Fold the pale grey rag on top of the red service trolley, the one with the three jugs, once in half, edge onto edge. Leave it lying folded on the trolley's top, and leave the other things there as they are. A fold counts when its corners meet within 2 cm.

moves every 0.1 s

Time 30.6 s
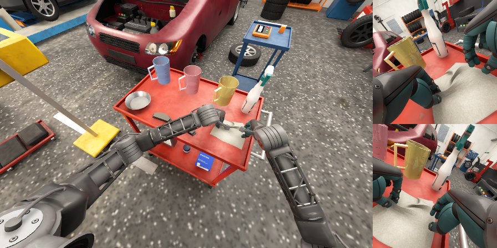C558 R573637323488599509549497587016t515531625i524562625m506563625r490540566e596618214 L546645340515599495451503413001t517463624i524447626m506447624r490459565e441621294

L498501498t498507500i500489500m500490501
L499497499t498508500i499491499m500491501
L499492500t498506501i499496499m500493501
L500487500t499502501m500497501
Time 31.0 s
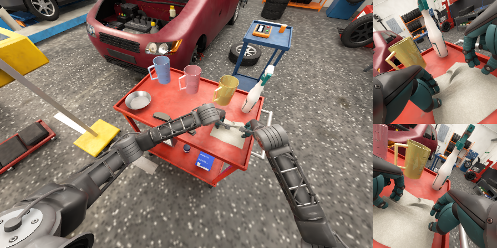C558 R573637323488599509549498587016t515531625i524562625m506563625r490540566e596618214 L545644340514599494451502413019t515470624i523437625m506435625r490459566e442620295

L500485500m500501500
L500487500t500498500
L500490500m500502500
L500495500
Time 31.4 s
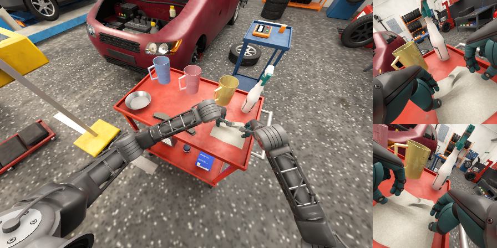C558 R573637323488599509549498587016t515531625i524562625m506563625r490540566e596618214 L545638340514599494451502413019t515470625i523437625m506436625r490459566e442619296

hold
hold
R502498508501493500500t500505500i500495500m500495500 L504499504501503500500t500495500i500504500m500505500
R503496517502487499500t501510497i500496499m500496498r500500499 L508498509503505500500
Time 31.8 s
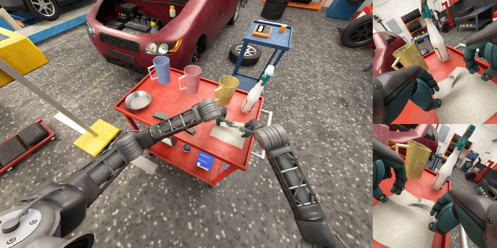C558 R574637324488599509546497589014t515532625i524561625m506561625r490540566e597617214 L546638340514599494450502413016t515469624i523438625m506438625r490459566e443618296

R504495524502484498500t500504500i500496500m500496500r500501500 L511498513503506499500t500495500i500504500m500505500
R504498526502483498500t501511496i499495498m500495498r500500499 L511500514503507499500t501497499i500501500m500502499
R504503525502483499500t500498501i500499500m500499501r500500501 L510503513503507499500t501488496i499505498m500506497r500500498
R504507522502485499500t501507498i499496499m500497499r500500499 L509506511502506500500t500497499i500501500m500502499r500501500
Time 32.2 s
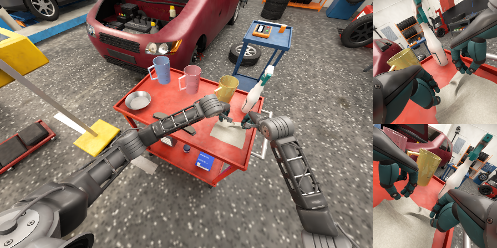C558 R575636335488599509523494597000t515542622i523555624m506556624r490540566e596613220 L550638346515599497442506419004t515461623i523442625m506443624r490459565e446616298

R502510516501488499500t500494502i501503501m500502501r500500501 L508509509502504500500t501492498i500504499m500504499r500500499
R502510511501493500500i501502501 L505510506502503499500t501489496i499505498m499505498r500500497
R501507506501497500500m500502501 L502508502i499506498m499506498
L500504501500500500500t499509503i501498502m500496502r500500502
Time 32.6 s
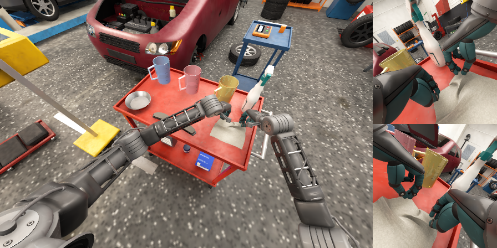C558 R576639340488599509512492599005t515537624i524557625m506557625r490540566e594612223 L552641348515599499438509422000t516454621i523445624m506447623r490460563e447616297

L500500500
Li501498501
hold
Lt500501500
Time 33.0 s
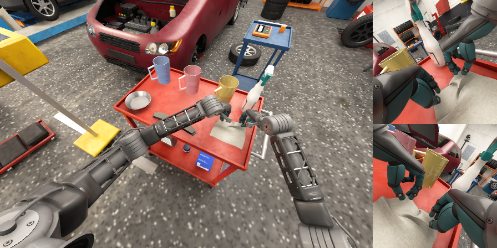C558 R576639340488599509511492599006t515536624i524558625m506558625r490540567e594612223 L552641348515599499438508422006t515464625i524443625m506443625r490460566e447616297

hold
R500500501
hold
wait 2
L500501500
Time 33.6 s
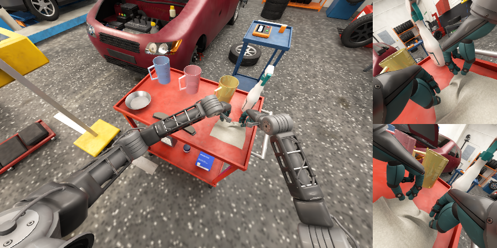C558 R576639340488599509511492599006t515536624i524558625m506558625r490540567e594612223 L552641348515599499438508422006t515464624i524443625m506443625r490460566e447616297

R500504499500499500500 L500504500
R499508499 L500508500
R499509499 L501508500
R499506500 L501506500
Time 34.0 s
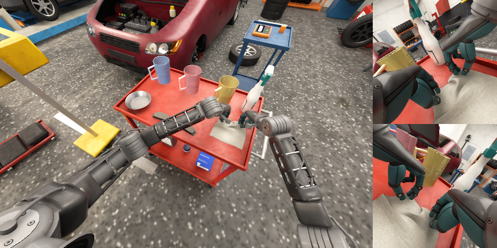C558 R576641340488599509511492599006t515536624i524558625m506558625r490540567e594613223 L552644348515599499438508422006t515464624i524443625m506443625r490460566e447616297

R500504500 L501504501
R500504500 L500504501
R500505500 L500504500
R500506500 L500505499499500500500
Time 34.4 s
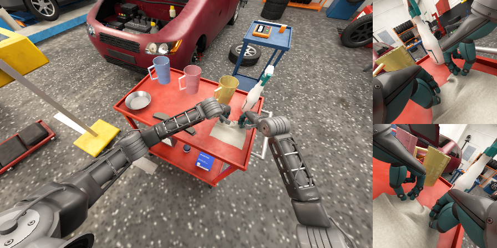C558 R576642340488599510511492599006t516537624i524558625m506557625r490540567e593613222 L553645349515599499438508422006t515464624i524443625m506443625r490460566e447617296

R502505500500503500500t499500500 L500505501
R504505500499506500500 L500505504500498500500
R507506500499509500500 L500505506500497500500
R510505500500512500500t498498501 L500505508500496500500
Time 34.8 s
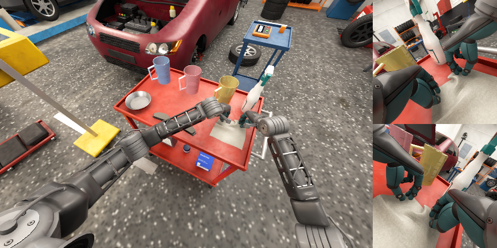C558 R577643341488599510518492598004t516538624i524558625m506557625r490540567e593614223 L553645350516599499440508420005t516462624i524443625m506443625r490460566e448616296

R512506500500514499500m501501501 L501505510500495501500t499502501
R511506500499514499500 L501504510500495501500
R511506500499513500500t497497501 L500505509500495500500t498503501
R510506500500512500500m500501501 L499505508500496500500
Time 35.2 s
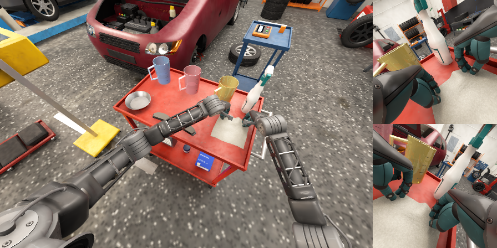C558 R582643342490599512536492593005t516538624i524558625m507557625r490540567e592614224 L554645355515599500446508416005t516463624i524443625m506443625r490460566e451615297

R509506499500510500500t497497501 L499505507500497500500
R507507499499508499500 L500505505500497500500
R505507498499505499500t496497500 L499505503t497503500
Rt495497500
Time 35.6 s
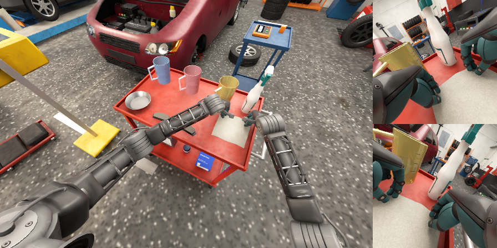C558 R584642343492599514546492588006t517536625i524558625m507557626r490540567e590614225 L555645357516599500449508415005t517463624i524443625m506443625r490460566e453614297

R502507497t494498500m499501500 L498505500500500501500t496503500
Lt495503501
Rt494498500
R502505497t493491500i500506500m500507500 L497504499t495510501i500493500m500493500
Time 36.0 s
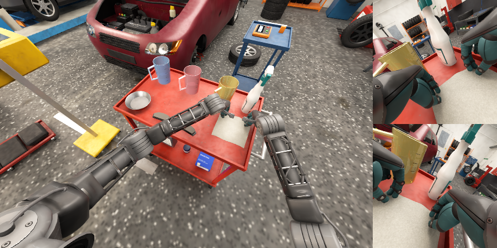C558 R584643343492599514546491588006t517536624i524558625m506558625r490540567e590614225 L555645357516599500449508415006t517464625i524443625m506442625r490460566e453614297

R501499497t493478499i500517500m500520500 L498497498t494523499i500483500m500483500
R500490496t493475498m500522499 L498489496t494526499
R498482494499500500500t495478498m500512500 L497480494500499500500t497521498
R498478493t502496500m500501500 L496477493499498500500t502502500
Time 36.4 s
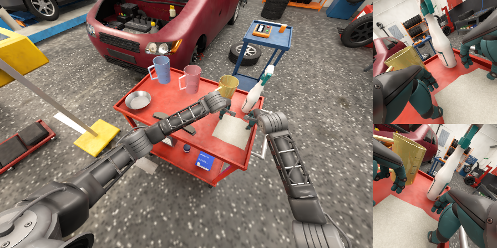C558 R584637341492599512546493588050t510511623i524574625m506578625r490540567e591613225 L554639356515599500450508414048t512489623i524426625m506426625r490460566e453613298

R496483490499499501500t504505501m500496500 L495482490498498501500t503494501
R493491486498499502500t505508501 L494490485498498501500t503492501
R491497484498499502500t503505501 L493497481498497500500
R491499483498499502500 L493500481498496500500
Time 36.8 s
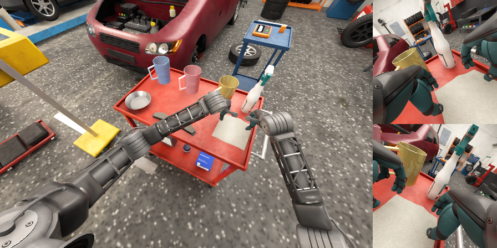C558 R581634336490599511545495589041t515518624i524575625m506575625r490540567e593614222 L551636350515599498452506412041t515481624i524426625m506426625r490460566e450614297

R492501484 L493501483498497501500
R493502486499499501500 L494502485498498501500
R494503489498499501500 L496503488498498501500
R495504492 L497503492
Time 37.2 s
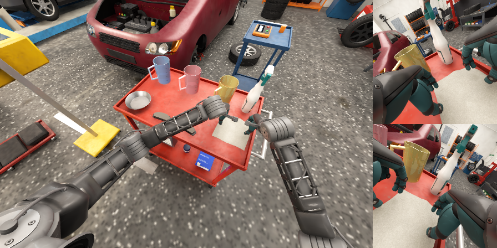C558 R578635329488599508544498590041t515519625i524575625m506574625r490540567e595616218 L549636343514599496456503410040t515481624i524426625m506426625r490460566e448617296

L499503496499499500500
hold
R500500500 L500500500
hold
R500501499 L500500499
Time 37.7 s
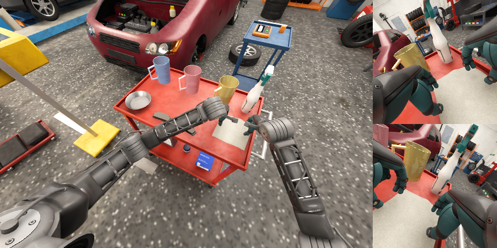C558 R577635329488599508544498590041t515519625i524575625m506574625r490540567e595616218 L549637342514599496457502410040t515481624i524426625m506426625r490460566e448618296

R500504494500502501500 L501504496499503500500
R499508490500504502500 L502509494498505501500
R499512489 L502512493499504501500
R499513493 L502513495
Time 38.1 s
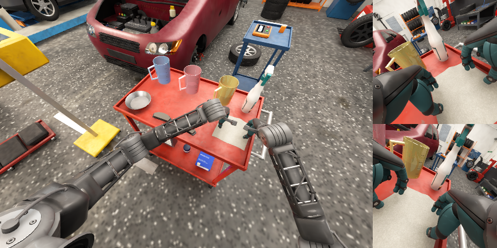C558 R577639325487599508547499588041t515519625i524575625m506574625r490540567e595619215 L549641340513599493452500412040t515481624i524426625m506426625r490460566e448619295

R499511497 L502511497
R499508499 L501509499
R499507500 L501507500
R499507500 L500507500
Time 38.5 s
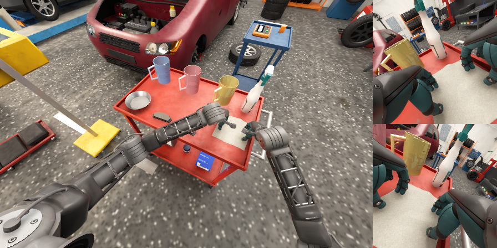C558 R577642325487599508547499588041t515519625i524575625m506574625r490540567e595620213 L550644340513599494452500412040t515481624i524426625m506426625r490460566e448620294

R500507500 L500507500
R500507500 L500507500
R500509499499500500500m501501501 L499508500
R500510498 L498509499
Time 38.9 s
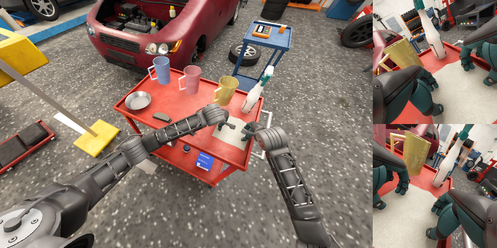C558 R576643327487599509547499588041t515517625i524575625m506573624r490540567e593621215 L549646342513599494452501412041t515482624i524426625m506427625r490460566e446621295

Rt500503500 L498510499
Rm500503502 Lt500498500m500498501
L497510498t500497500
Rt499504499m500504502 Lt500498500i500501500m500499501
Rt499505499m500505503 Lt500494500i499503500m500502500r500500499
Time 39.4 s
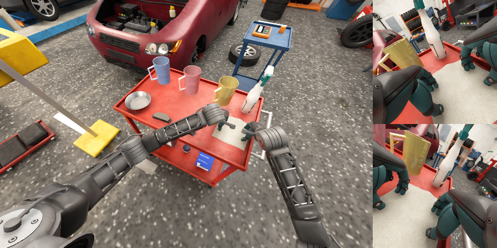C558 R577643325487599509547499588041t516518625i524575625m507572624r490540567e594621213 L550645340513599493452501412041t515483624i524426625m506427625r490460566e447621293

Lt500490499i499505499m500504499r500500497
Rt498503500m500506503
Rm499507503 Lt500494499r500500497
Rm499508503 L498509498500500500500t499499500m500501501r500500497
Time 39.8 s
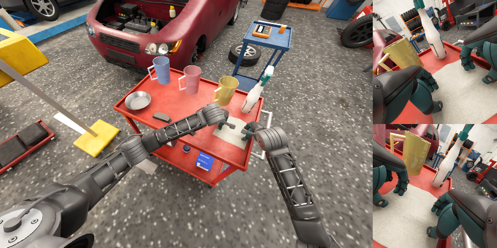C558 R577643325487599509547498588037t515521624i524575625m506572624r490540567e594621213 L550646340513599493452501412029t516475623i523431625m506431624r490460563e447621293

Rt499501500 Lm500500501
Rt499505500i500495500m500499502 Lt499498500i500502500m500501501r500499499
R500510497t500504500m500497501 L497510497499500501500t500485497i500508499m500507499
Ri500495500 Lt502471491i499515497m499513496r500499499
